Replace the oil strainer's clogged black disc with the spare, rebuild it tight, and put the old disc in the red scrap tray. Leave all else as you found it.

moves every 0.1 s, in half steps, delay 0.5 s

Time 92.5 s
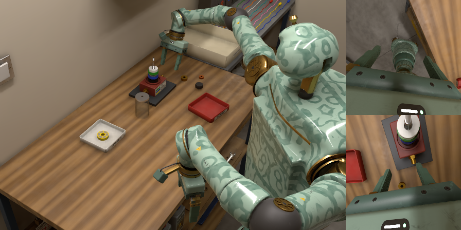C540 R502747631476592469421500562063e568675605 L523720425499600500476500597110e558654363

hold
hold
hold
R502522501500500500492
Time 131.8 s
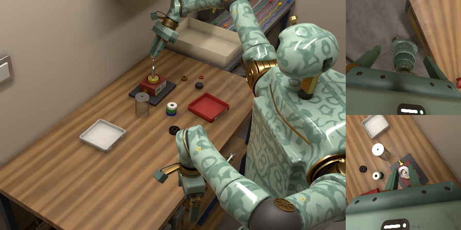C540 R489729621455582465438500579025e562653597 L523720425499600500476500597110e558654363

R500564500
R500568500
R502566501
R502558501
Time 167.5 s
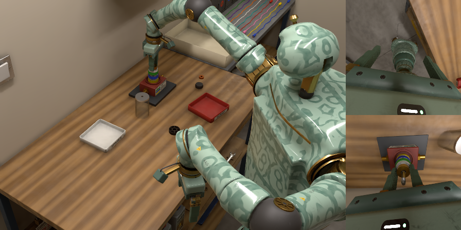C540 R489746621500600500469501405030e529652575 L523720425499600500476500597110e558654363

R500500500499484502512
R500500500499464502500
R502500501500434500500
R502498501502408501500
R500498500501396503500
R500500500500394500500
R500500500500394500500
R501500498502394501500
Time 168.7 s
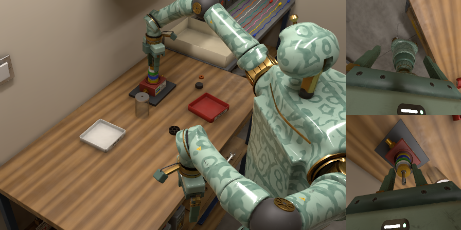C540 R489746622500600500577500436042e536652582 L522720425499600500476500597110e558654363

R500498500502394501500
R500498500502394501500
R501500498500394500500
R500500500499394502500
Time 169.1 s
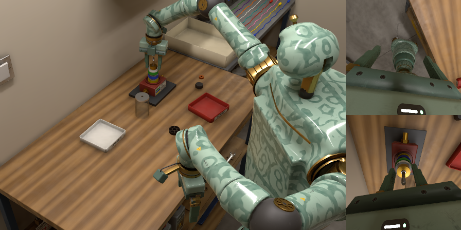C540 R489746622500600500600500502042e541654587 L523720425499600500476500597110e558654363

R500500500501394503500
R501500498502394501500
R503498499502394501500
R502498501499394502500
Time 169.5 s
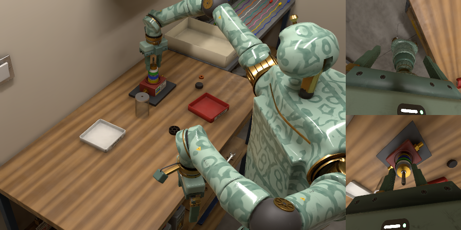C540 R489746622500600500560500580042e545656591 L523720425499600500476500597110e558654363

R500500500499392502500
R500500500502394501500
R501498498502394501500
R501498498500394500500
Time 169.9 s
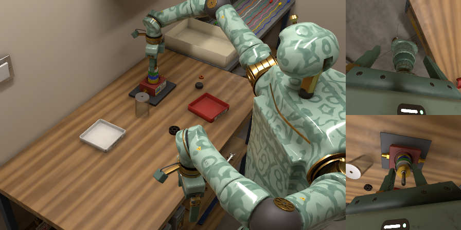C540 R489746622500600500493500600042e548658593 L523720425499600500476500597110e558654363

R500500500500394500500
R502500501500400500500
R500498500499438502500
hold
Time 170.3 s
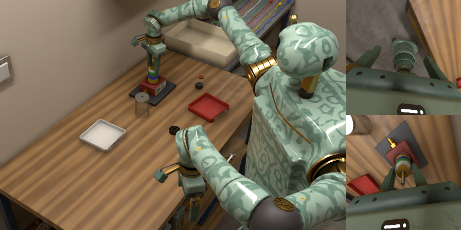C540 R489746622500600500423500563042e550661595 L523720425499600500476500597110e558654363

R503500499500498500500
hold
hold
R500498500500516500475
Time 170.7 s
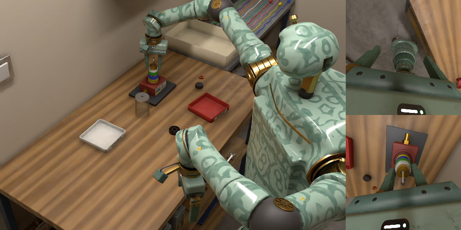C540 R489746622500600500400500501042e551663597 L523720425499600500476500597110e558654363

R500498500500538500500
R500498500500566500500
R497500501500590500500
R497500501500602500500
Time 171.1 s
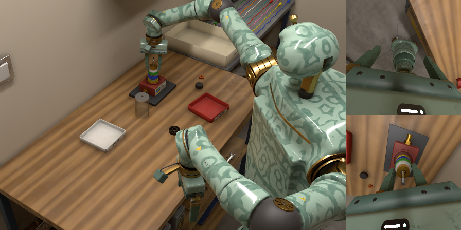C540 R489746622500600500400500502042e551663597 L523720425499600500476500597110e558654363

R499500502500600500500e491488492
R499500502500576500500
R499500502502548501500
R499500502502536501500
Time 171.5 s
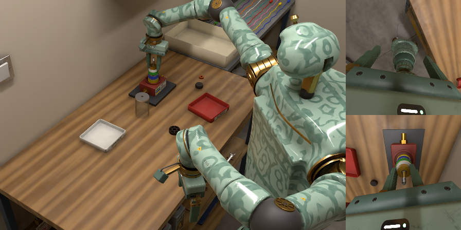C540 R490746621500600500411500545032e551662596 L523720424499600500476500597110e558654363

R499500502500536500500
R501500503500536500500
R501500503503536499500
R501500503503536499500
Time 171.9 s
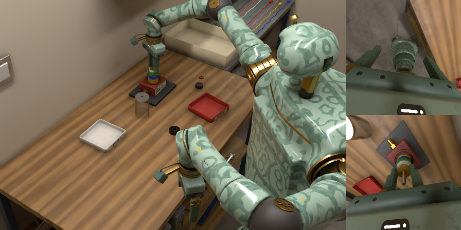C540 R489746621500600500449500586032e549660595 L523720424499600500476500597110e558654363

R501500503500534500500
R501500503500534500500
R501500503503536499500
R501500498501536498500
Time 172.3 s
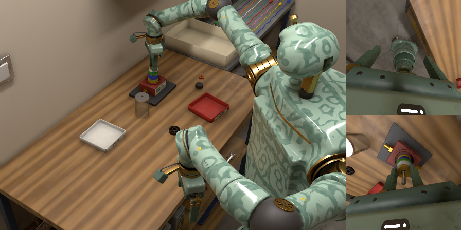C540 R489746621500600500474500597032e548659594 L523720424499600500476500597110e558654363

R503500499498540499500
R503502499498562499500
R503502499498590499500
R503502499498602499500
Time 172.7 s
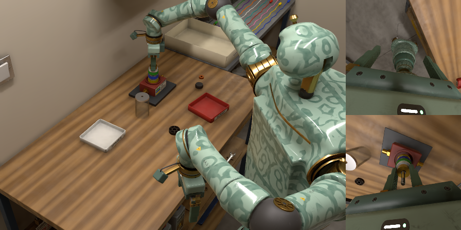C540 R489746622500600500503500600029e548658593 L523720425499600500476500597110e558654363

R501502498498604499500
R501502498497604498500
R501502498497600498500e481492482
R501502498498576499500
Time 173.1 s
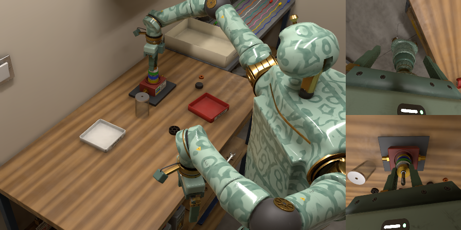C540 R489746622499600501546500589029e546657592 L523720424499600500476500597110e558654363

R501502498498550499500
R501502498498538499500
R501502498498534499500
R499502497498534499500
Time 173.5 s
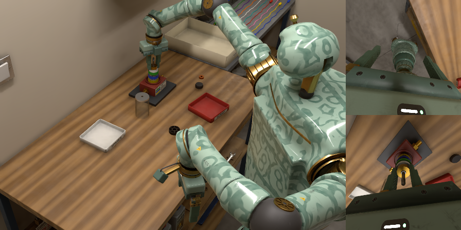C540 R489746622500600501597500525029e543655589 L523720425499600500476500597110e558654363

R499502497498540499500
R499502497498564499500
R499502497498584499500
R499502497498564499500
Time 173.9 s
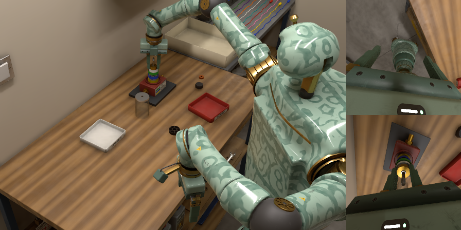C540 R489746622500600501600500500029e541654587 L523720425499600500476500597110e558654363

R498502499497534501500
R500500500500498500500
hold
hold
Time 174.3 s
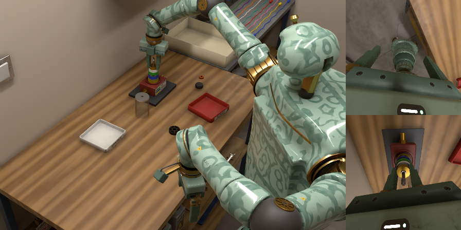C540 R490746622500600501589500455029e539653585 L523720425499600500476500597110e558654363

hold
hold
R500500500500500500521
hold
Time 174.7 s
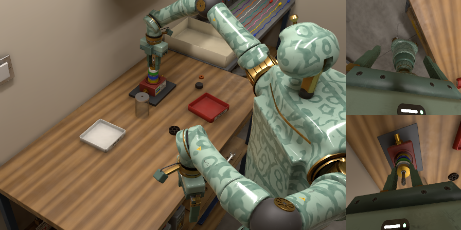C540 R490746622501600501586500449029e538652584 L523720424499600500476500597110e558654363

R500498500
hold
hold
hold
R500486500500500500531
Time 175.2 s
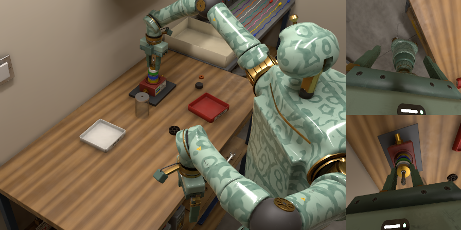C540 R489746622501600501586500450050e538653584 L523720425499600500476500597110e558654363

R499474497500498500500
R496468481500488500500
R494474459500478500500
R487490433499468502500
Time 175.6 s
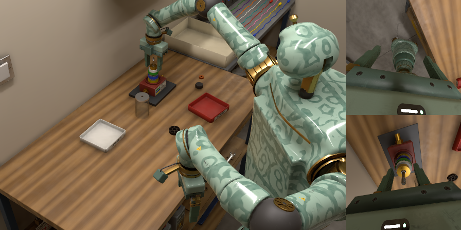C540 R489745622501600501586500449050e538653584 L523720425499600500476500597110e558654363

R482506416499462502500
R482518408500460500500
R482524408500458500500
R481528410499458502500
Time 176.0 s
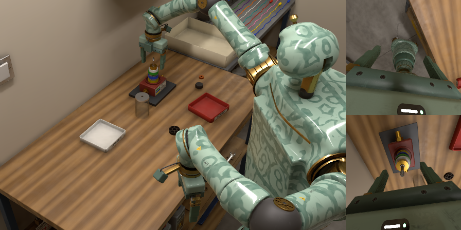C540 R488740616500600501592500460081e539647582 L523720425499600500476500597110e558654363

R482528413497460501500
R485526425498466499500e482508488
R488522439500472500500e487510494
R494512467499484502500
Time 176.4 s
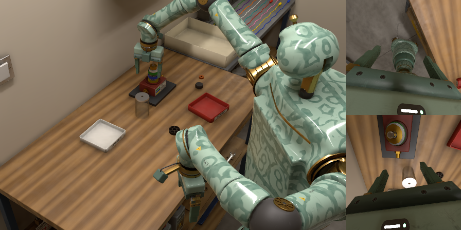C540 R484744596500600501600500491081e537643576 L523720425499600500476500597110e558654363

R500502490
hold
hold
R502526501500500500490
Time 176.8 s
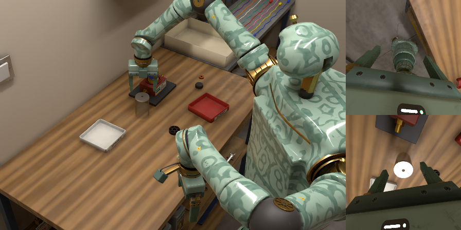C540 R481750580500600500599500515081e532644573 L523720425499600500476500597110e558654363

R501552503
R502558504
R502548501
R502528501
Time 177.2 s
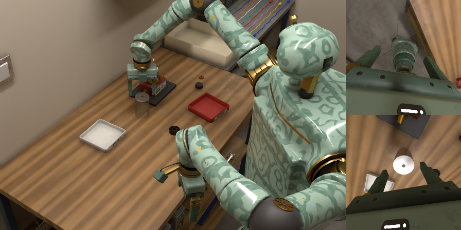C540 R481750580500600500599500515081e532645573 L523720425499600500476500597110e558654363

hold
hold
hold
R503498499500500500474
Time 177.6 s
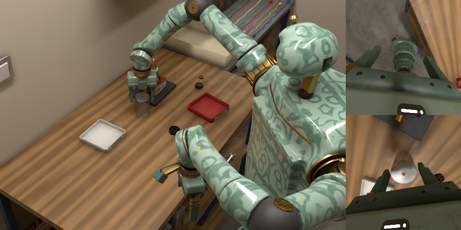C540 R481761580500600500599500516071e528652574 L522720425499600500476500597110e558654363

hold
R500500500
R500500500
hold
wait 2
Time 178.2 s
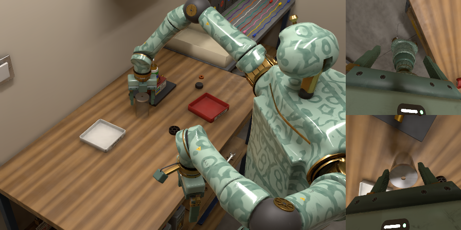C540 R481763580500600500599500516071e528653574 L523720425499600500476500597110e558654363

hold
hold
hold
R500490500
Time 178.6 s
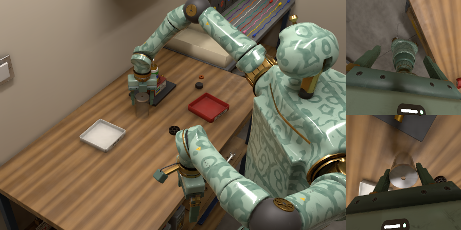C540 R481763580500600500599500516057e528653574 L523720425499600500476500597110e558654363

R502478501500502500500
R504452505500504500500
R504426512500506500500
R506412523500508500500
R510412536500508500500
R512416547501508498500
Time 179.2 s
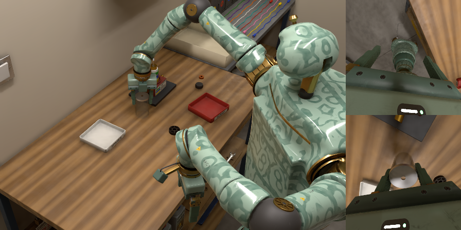C540 R481761581500600500599500515057e529651574 L522720425499600500476500597110e558654363

R512420554501508498500
R513426559500508500500
R514430565500508500500
R517436572500508500500
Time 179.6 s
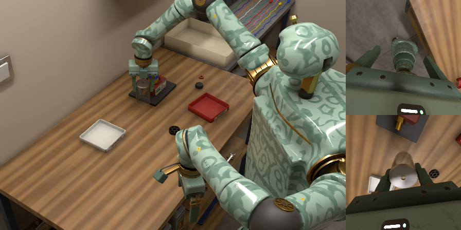C540 R482741587499600500600501509057e537641575 L523720425499600500476500597110e558654363

R516440576501508498500
R517448579501508498500
R518460577500508500500
R515484563500508500500
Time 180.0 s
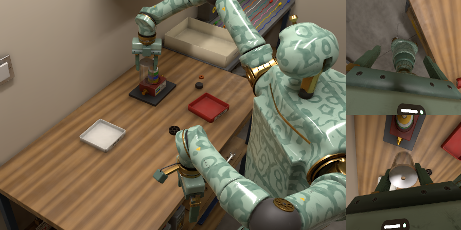C540 R485725601499600500600501502057e545636577 L523720425499600500476500597110e558654363

R510508546
R504528522
R501540506
R500540500
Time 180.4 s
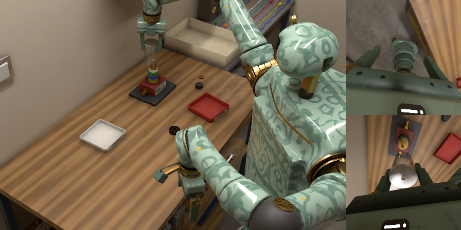C540 R489715615500600499600500497057e548638581 L523720424499600500476500597110e558654363

R500534500500502500500
R501520498
hold
R503498499
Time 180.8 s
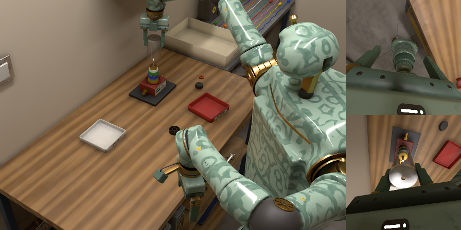C540 R490721622500600500600500495057e547642584 L523720425499600500476500597110e558654363

hold
hold
hold
R501528498
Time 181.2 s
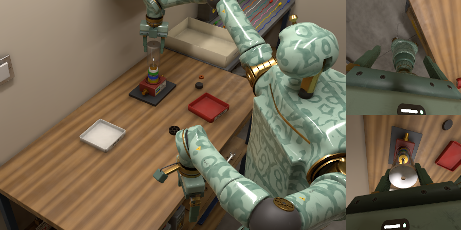C540 R490725622500600500600500494057e546644585 L523720425499600500476500597110e558654363

R499558497
R498566499
R500554500
R501540498
R501530498
